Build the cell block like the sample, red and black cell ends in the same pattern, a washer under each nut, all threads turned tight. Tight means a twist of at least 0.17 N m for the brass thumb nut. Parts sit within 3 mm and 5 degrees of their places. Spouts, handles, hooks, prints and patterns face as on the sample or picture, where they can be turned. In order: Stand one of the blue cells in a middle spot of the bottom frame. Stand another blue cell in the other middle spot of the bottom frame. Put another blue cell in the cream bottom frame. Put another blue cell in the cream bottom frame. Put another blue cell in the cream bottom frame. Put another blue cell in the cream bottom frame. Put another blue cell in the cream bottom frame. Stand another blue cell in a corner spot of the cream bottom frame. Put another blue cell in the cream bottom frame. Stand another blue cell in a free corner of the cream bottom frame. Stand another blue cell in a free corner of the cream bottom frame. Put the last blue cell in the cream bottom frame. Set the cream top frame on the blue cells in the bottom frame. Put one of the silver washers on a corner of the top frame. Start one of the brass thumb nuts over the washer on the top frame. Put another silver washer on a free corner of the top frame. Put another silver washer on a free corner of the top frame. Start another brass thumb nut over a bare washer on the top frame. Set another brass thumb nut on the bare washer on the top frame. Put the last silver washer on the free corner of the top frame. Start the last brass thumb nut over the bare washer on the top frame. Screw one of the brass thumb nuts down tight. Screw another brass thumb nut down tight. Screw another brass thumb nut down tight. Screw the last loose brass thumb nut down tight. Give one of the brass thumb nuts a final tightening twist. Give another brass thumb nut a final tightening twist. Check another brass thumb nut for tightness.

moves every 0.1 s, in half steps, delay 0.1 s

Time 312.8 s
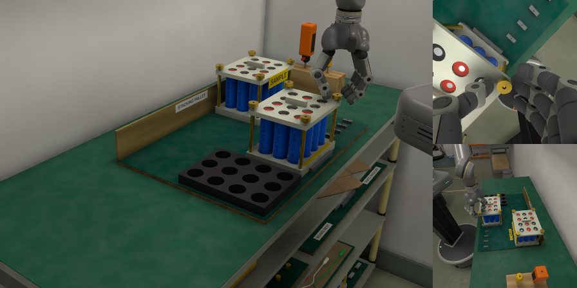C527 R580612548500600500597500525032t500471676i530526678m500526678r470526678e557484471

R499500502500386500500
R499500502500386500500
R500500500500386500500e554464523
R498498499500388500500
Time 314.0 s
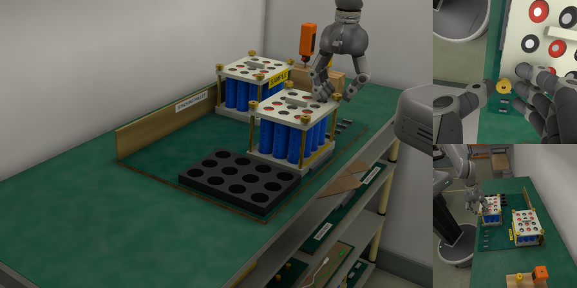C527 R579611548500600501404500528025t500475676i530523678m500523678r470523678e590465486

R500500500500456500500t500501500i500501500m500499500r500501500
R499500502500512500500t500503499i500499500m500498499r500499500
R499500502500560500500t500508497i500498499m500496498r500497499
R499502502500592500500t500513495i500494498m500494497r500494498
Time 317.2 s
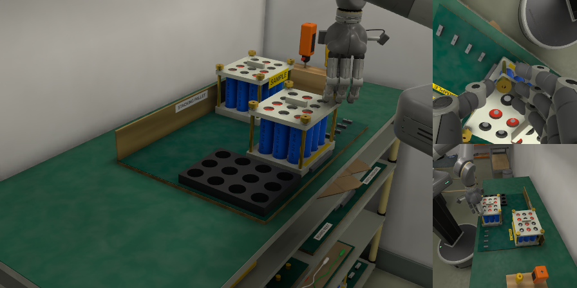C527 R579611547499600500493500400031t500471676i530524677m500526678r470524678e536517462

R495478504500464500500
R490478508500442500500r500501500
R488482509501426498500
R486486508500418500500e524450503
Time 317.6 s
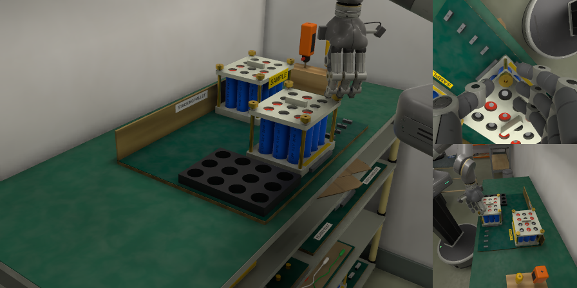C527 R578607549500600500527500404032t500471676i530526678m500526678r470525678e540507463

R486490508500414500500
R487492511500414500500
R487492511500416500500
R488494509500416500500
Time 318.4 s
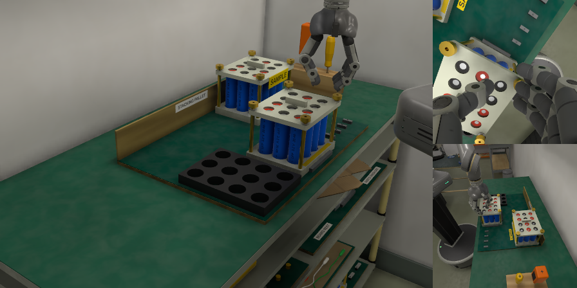C527 R572604553500600500600500502032t500471676i530526678m500526678r470526678e555486469

R487496511500416500500
R487498511500414500500e533472519
R488498509500414500500
R488498509500416500500
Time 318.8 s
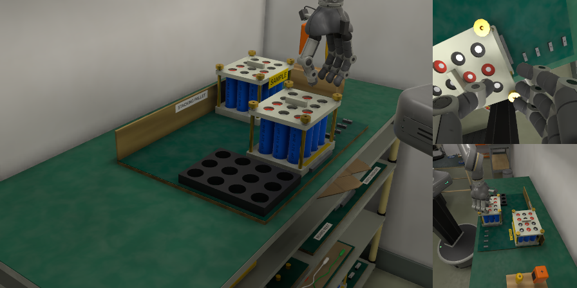C527 R569604555500600500578500562032t500471676i530526678m500527678r470526678e563479474

R488498509500416500500
R488500509500416500500
R487500511502416501500
R488500509500414500500e527486521
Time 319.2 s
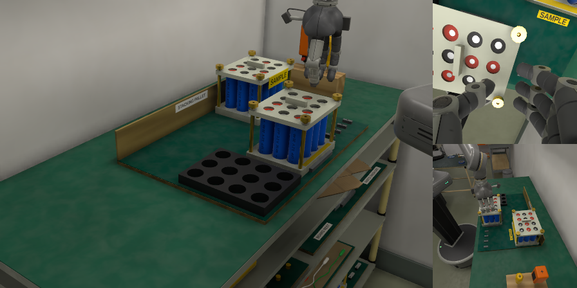C527 R566604557501600500524500597032t500471676i530526678m500526678r470526678e571474479

R488498509500414500500e523490520
R486500508500416500500
R487500511500416500500
R488500509499416502500
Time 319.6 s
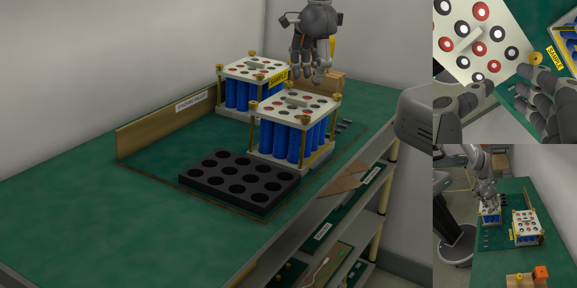C527 R563604559501600500460500592032t500471676i530526678m500526678r470526678e576472484

R488500509499416502500
R488500509500414500500
R488502509500414500500e515500518
R487502511500416500500
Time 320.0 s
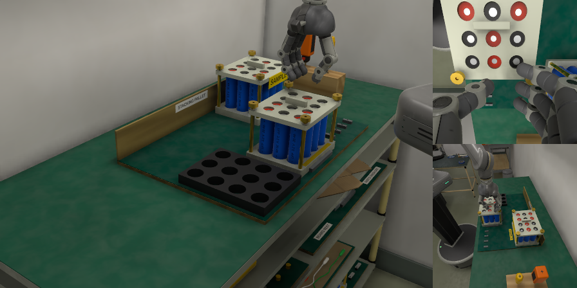C527 R560604561500600500412500548032t500471676i530526678m500526678r470526678e581471489

R487502511500416500500
R488502509500414500500
R488502509500414500500
R488504509500416500500
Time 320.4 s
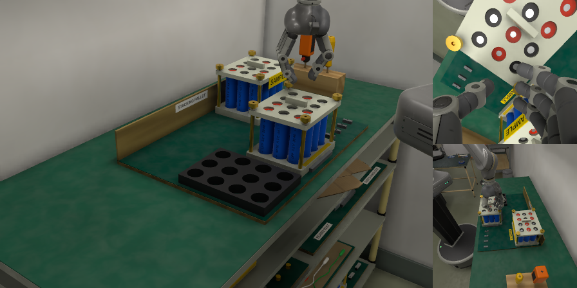C527 R558604563500600500400500493032t500471676i530526678m500527678r470526678e584471492

R488506509500416500500
R487506511499414502500e511504521
R487506511499414502500
R488510509502414501500
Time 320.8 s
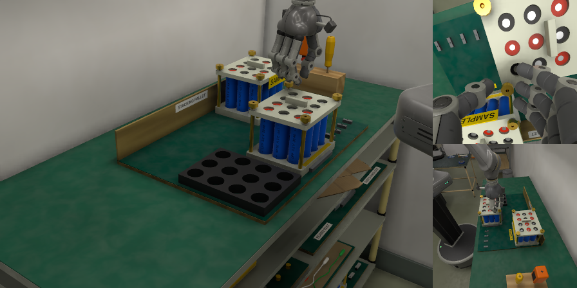C527 R554605565500600499431500428032t500471676i530526678m500527678r470526678e588472499

R488512509502418501500
R489514507500422500500
R490518508500434500500
R492520505500456500500
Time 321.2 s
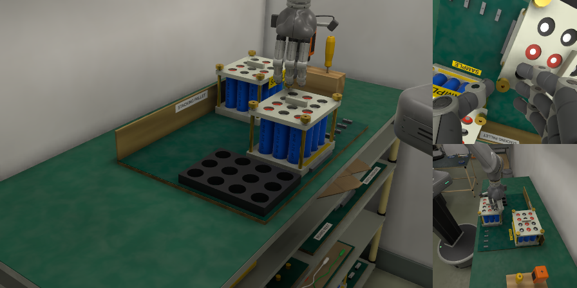C527 R552608567500600500485500401032t500471676i530526678m500527678r470526678e591474504

R496516502500476500500
hold
R502502501
R503500499500500500500
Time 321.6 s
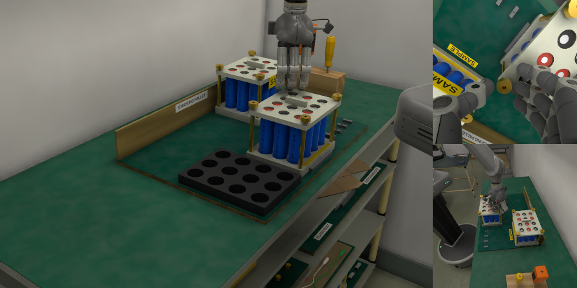C527 R551611568500600500501500400032t500471676i530526678m500527678r470526678e591476506

hold
R500500500
Rt500506500i500495500m500494500r500495500
hold
R498500499i500494500r500495500
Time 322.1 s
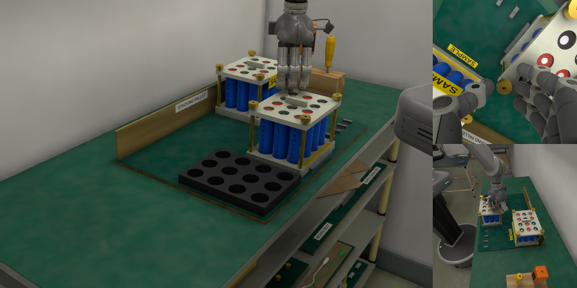C527 R551611568500600500501500400028t500473676i530524678m500524678r470524678e591476506

Rt500501500i500499500m500499500r500499500
Rt500504498i500499499m500498499r500499499
R501500498t500509496i500497498m500496498r500497498
Rt500514495i500494498m500493498r500494498
Rm500494498
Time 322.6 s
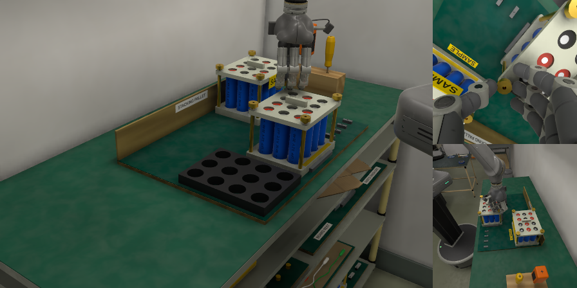C527 R551611568500600500501500400020t500477675i530519677m500521678r470520677e591476506

Ri500496499m500493498
Rt500512496m500492498r500498500
Ri500498500r500498500
R500500496500502500500r500499500
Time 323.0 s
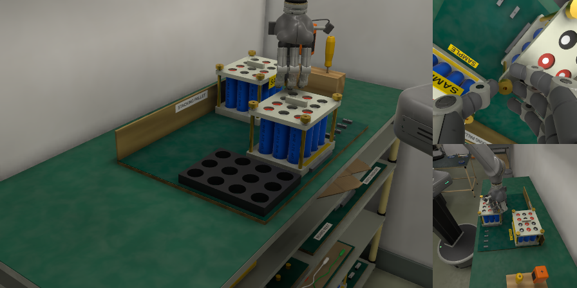C527 R551611568500600500501500400019t500479675i530514676m500521678r470515676e591476506

R500500496500516500500t500511496
R500500496500540500500t500510497e484500488
R498500496500568500500t500509497i500501500r500501500
R498500496500594500500t500508498m500493498
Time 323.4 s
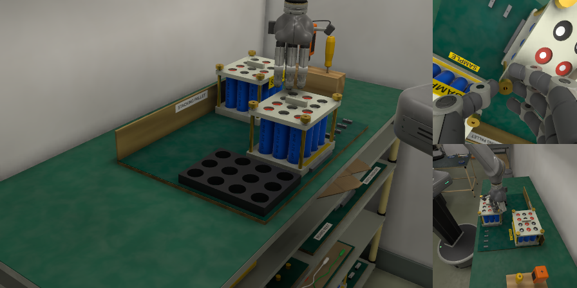C527 R551611568500600500472500404019t500479675i530513676m500521678r470515676e588476504

R498500496500610500500t500507498r500502501
R498500496500616500500i500502501m500494498e463506473
R497500498500618500500t500506498
R497500498500618500500r500501500
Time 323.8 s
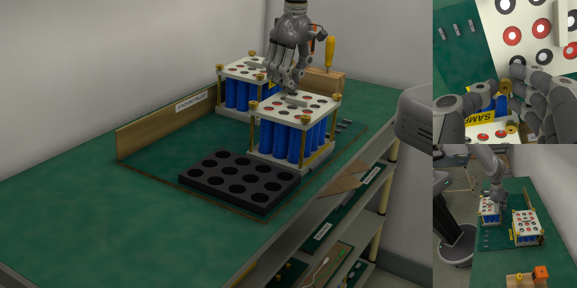C527 R551611568500600500415500448019t500479676i530515677m500521678r470516677e583477501

R497500501500618500500t500506498i500501500m500495498r500501500e460510474
R497500501500618500500t500505498
R497500501500616500500i500501500m500495499
R497500501500616500500t500506498e456518472
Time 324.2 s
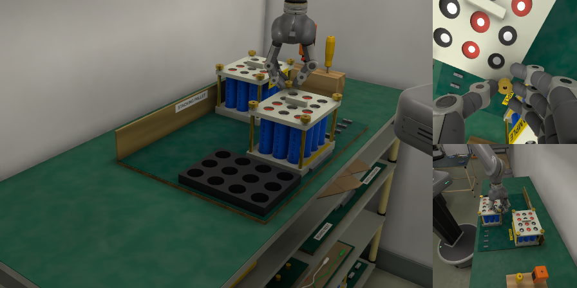C527 R551611568500600500410500544019t500478676i530516677m500520678r470517677e572480495

R499500502500616500500t500507498m500495499
R499500502500616500500t500507497i500499500
R499500502500616500500t500508497m500494498r500499500e455528471
R499500502501616498500
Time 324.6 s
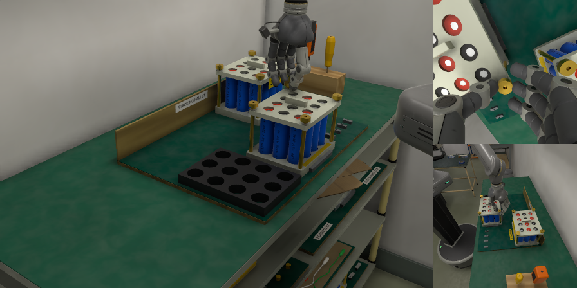C527 R551611568500600499477501597019t500478675i530516677m500520678r470517677e563485489

R499500502501616498500
R501500503502616501500
R501500503502616501500t500507498e456542472
R502500501500616500500
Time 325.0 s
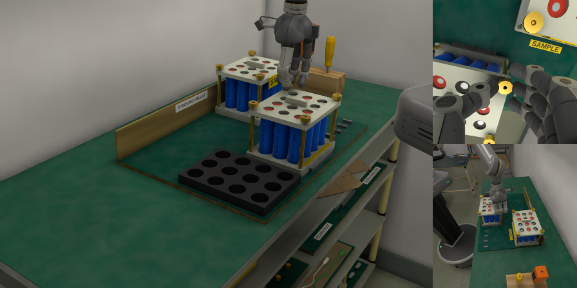C527 R551611568500600500561500580019t500479675i530515677m500520678r470516677e553493482

R502500501500616500500
R503500502500616500500e456556476
R504500500500616500500t500506498
R503500499500616500500
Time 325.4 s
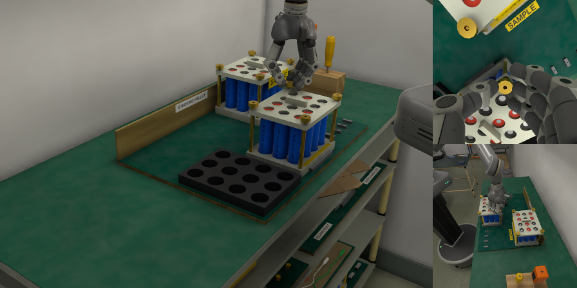C527 R551611568500600500600500504019t500479676i530515677m500521678r470516677e544504477

R503500499500616500500t500506498
R503500499498614499500r500501500e468566483
R503500499498614499500
R503502499500612500500t500506498
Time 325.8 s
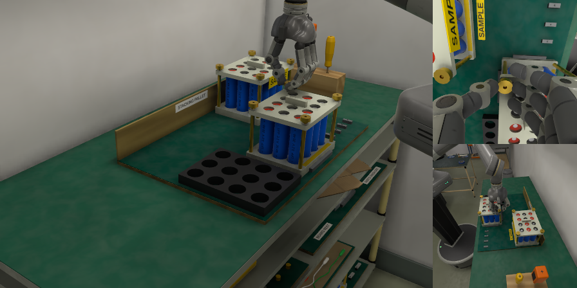C527 R551611568500600500567500425019t500478676i530515677m500520678r470517677e537518473

R504500498500604500500t500503499m500497499
R502500497500586500500t500501500m500499500r500499500
R501502498500560500500t500499500i500501500m500501500r500501500
R501500498499528502500t500498500i500503500m500503500r500502500
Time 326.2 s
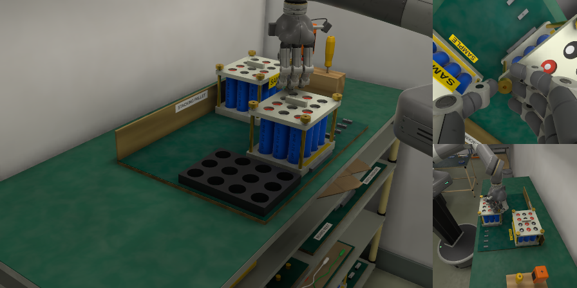C527 R551611568500600501508501400020t500477676i530515677m500521678r470517677e534528471

Rt500497500i500505500m500505500r500504500
R503502499498500499500t500495499i500508500m500505500r500506500
Ri500507501r500506501
R500500500500500500500t500497500i500506501r500505501
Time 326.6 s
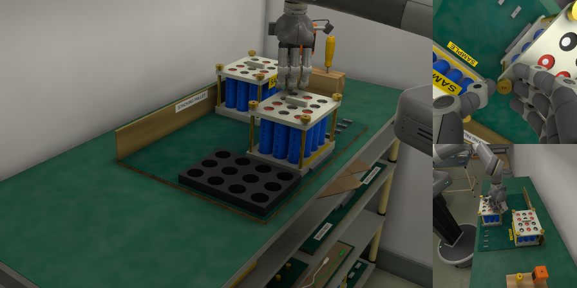C527 R551612568500600500505500400029t500473676i530522677m500525678r470522677e534528471

R500498500500490500500r500504501
R503500499500464500500
R503500499500436500500e509470505
R502500501500412500500
